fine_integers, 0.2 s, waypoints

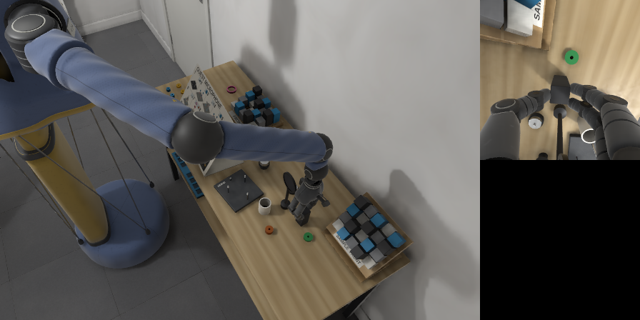R 742 -728 96, 0 1 -100, -98 -21 0, 30, tips 0 -27 176, 15 26 178, -15 25 178. Base. Camera 246 -1257 1296, 24 56 -79, 92 -40 0
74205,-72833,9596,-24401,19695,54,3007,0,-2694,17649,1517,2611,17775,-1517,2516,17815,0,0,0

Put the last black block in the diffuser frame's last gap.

74248,-72910,10570,-24404,19697,49,1507,0,-271,16654,1517,679,17165,-1517,577,17101,-1,-2,0
